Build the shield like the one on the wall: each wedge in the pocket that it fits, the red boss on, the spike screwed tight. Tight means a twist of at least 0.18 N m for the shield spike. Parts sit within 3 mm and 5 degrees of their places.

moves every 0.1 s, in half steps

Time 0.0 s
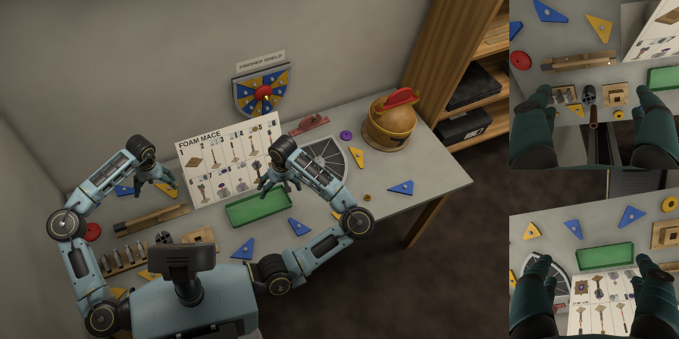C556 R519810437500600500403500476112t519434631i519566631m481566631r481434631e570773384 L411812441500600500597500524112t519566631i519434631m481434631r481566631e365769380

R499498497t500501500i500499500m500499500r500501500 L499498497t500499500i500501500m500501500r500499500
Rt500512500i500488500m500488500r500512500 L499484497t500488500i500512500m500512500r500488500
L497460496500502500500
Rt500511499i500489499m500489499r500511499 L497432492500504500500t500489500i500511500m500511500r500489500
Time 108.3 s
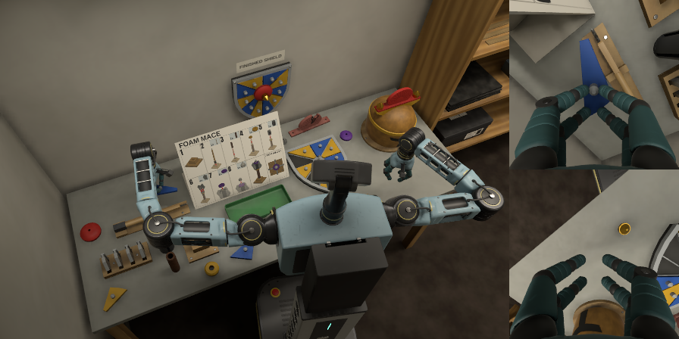C556 R635846473501600500403501522022t519481631i519519631m481519631r481481631e681796412 L402845462500600500479500402011t519513631i519486631m481488631r481512631e427792389

hold
hold
hold
L514496476500510500500
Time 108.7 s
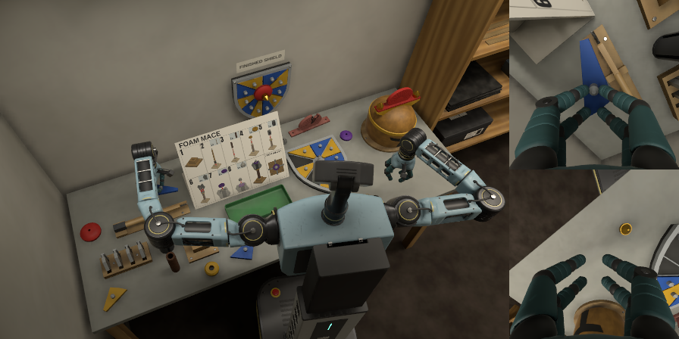C556 R636846473500600500403500522022t519481631i519519631m481519631r481481631e681796412 L403845461500600500479500402011t519513631i519486631m481488631r481512631e427792388

L533494450500524500500
L562492414500546500500
L587494391500564500500
L616496394500580500500e527562395
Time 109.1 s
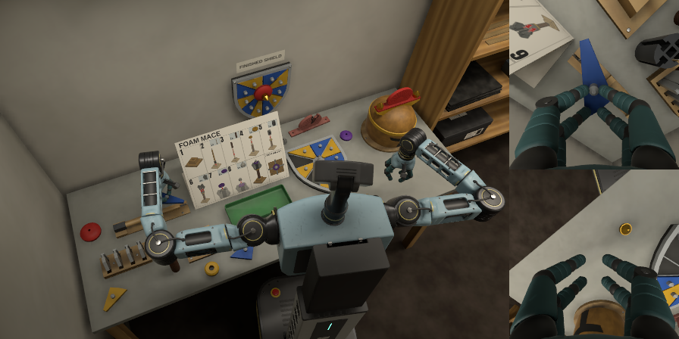C556 R636846473500600500403500522022t519481631i519519631m481519631r481481631e681796411 L411844451499600501460500408011t519513631i519486631m481488631r481512631e428798377

L640498415500588500500
L658498464498596499500
L669500509498600499500
L673500547496604498500
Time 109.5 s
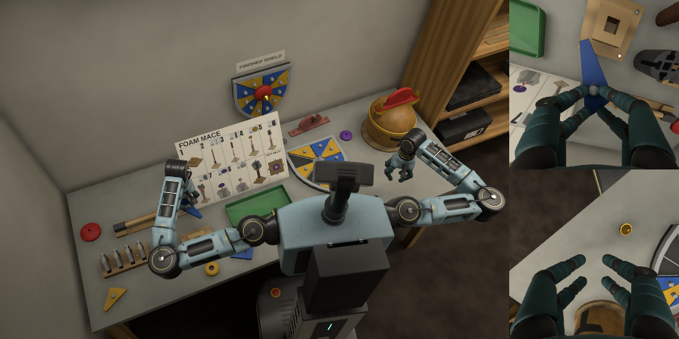C556 R636846473500600500403500522022t519481631i519519631m481519631r481481631e681796412 L437844444498600501418499443011t519513631i519486631m481488631r481512631e431803368

L672500566497606496500
L672500575497610496500
L673500573499614497500
L677500571499616497500e509420664
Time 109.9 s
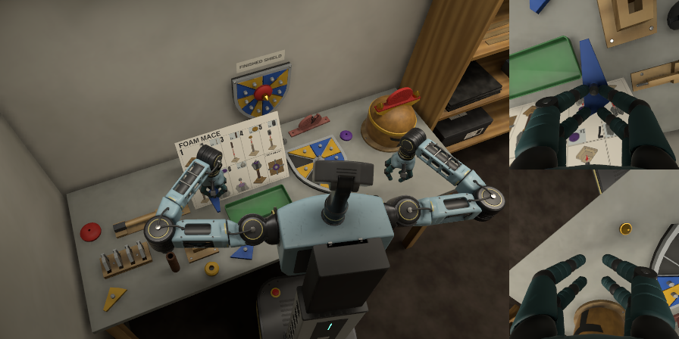C556 R636846473500600500403501522022t519481631i519519631m481519631r481481631e681796412 L463844456499600500400499499011t519513631i519486631m481488631r481512631e427793386

L679500567499618497500e527420669
L679500561500622496500e550422671
L679500556502624496500e571432668
L682500551502626496500e590444662
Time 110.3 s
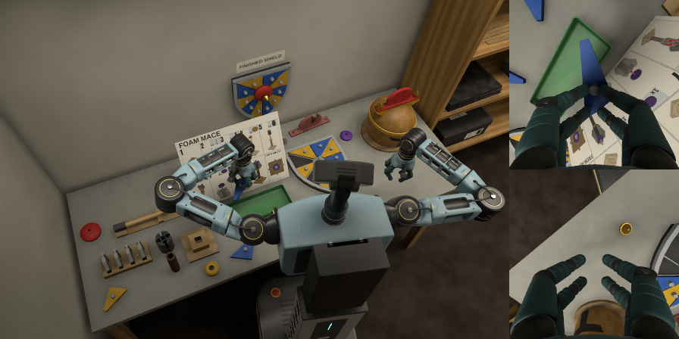C556 R636846473500600500403500522022t519481631i519519631m481519631r481481631e681796412 L490844467499600500420499560011t519513631i519486631m481488631r481512631e432781413

L684500547502628496500
L686500542500630496500
L688500538499630497500
L690500535500630496500
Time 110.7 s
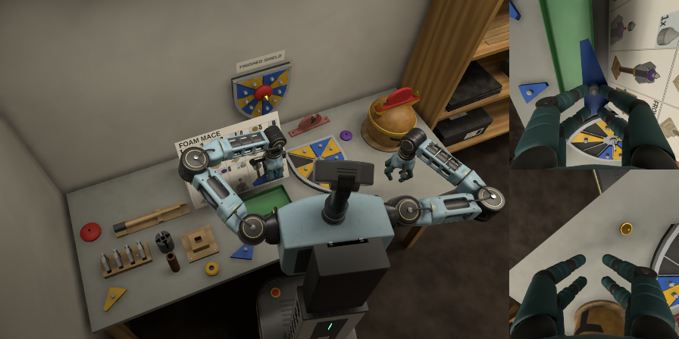C556 R636846473500600500403500522022t519481631i519519631m481519631r481481631e681796412 L518844475499600499476501597011t519513631i519486631m481488631r481512631e450775437

L689500532502630496500
L689500528502628496500e659514584
L688500525502626496500e670514567
L689504523502622496500
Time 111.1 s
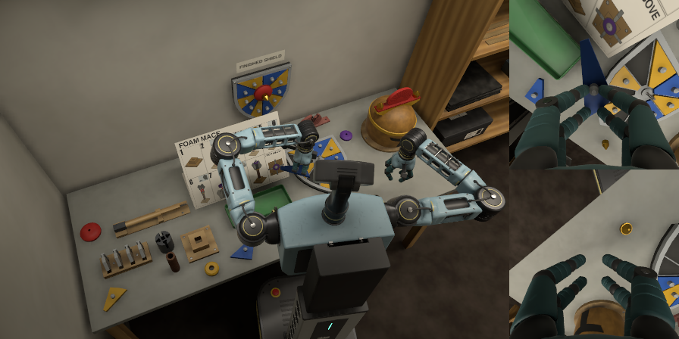C556 R636846473500600500403500522022t519481631i519519631m481519631r481481631e681796411 L547844480499600499543502590011t519513631i519486631m481488631r481512631e474777452

L685510521502616496500
L673520520502604496500
L654530517502588496500
L623542513502568496500
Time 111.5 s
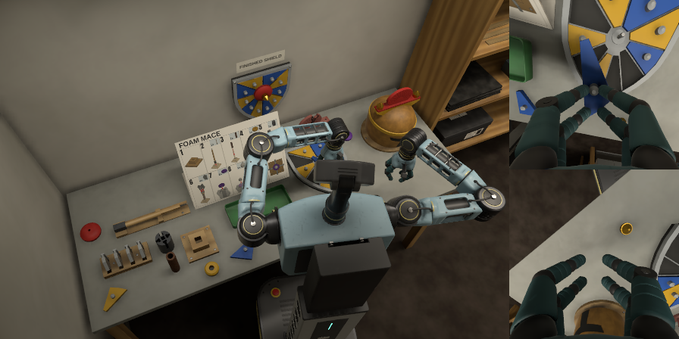C556 R636846473500600500403500522022t519481631i519519631m481519631r481481631e681796412 L574847485499600499584502554011t519513631i519486631m481488631r481512631e501782457

L592552507502550496500
L556554503502534496500
L530550501504522497500
L512540499
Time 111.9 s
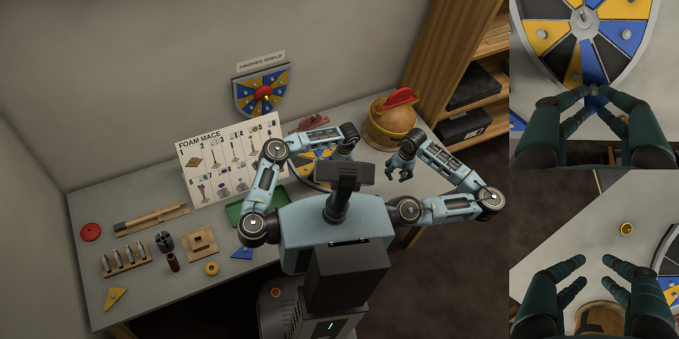C556 R636846473500600500403500522022t519481631i519519631m481519631r481481631e681796412 L583855486500600499593501537011t519513631i519486631m481488631r481512631e513788455

L504528497503506499500
L501516498
hold
hold
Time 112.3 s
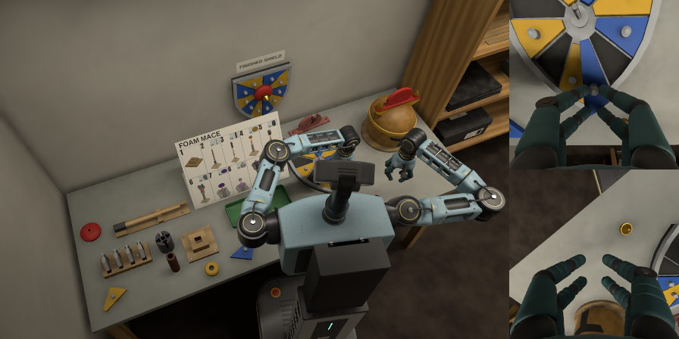C556 R636846473500600500403500522022t519481631i519519631m481519631r481481631e681796412 L583858486500600500593500536011t519513631i519486631m481488631r481512631e514790455

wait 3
L496498498
L495498497
hold
hold
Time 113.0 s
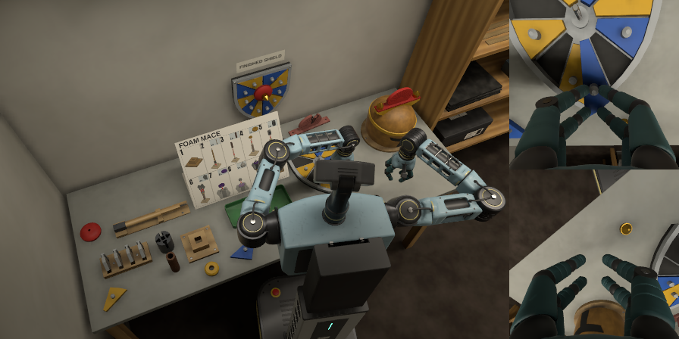C556 R636846473500600500403500522022t519481631i519519631m481519631r481481631e681796412 L583858486500600500593500536011t519513631i519486631m481488631r481512631e514790455

hold
hold
L497514496
L497530496500502500500
L496544494
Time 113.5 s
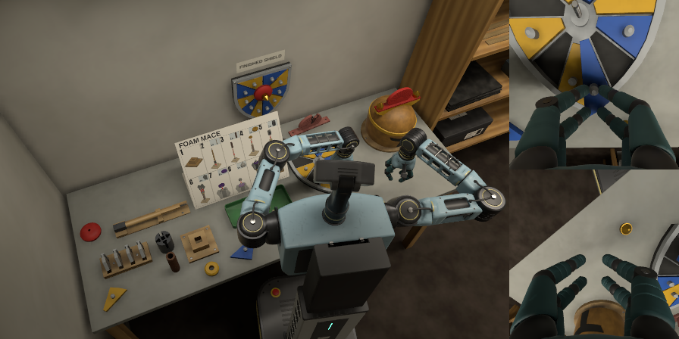C556 R636846473500600500403500522022t519481631i519519631m481519631r481481631e681796412 L583860486500600500593500536011t519513631i519486631m481488631r481512631e514791455

L497546496
L497542496
L497534496
L497526496
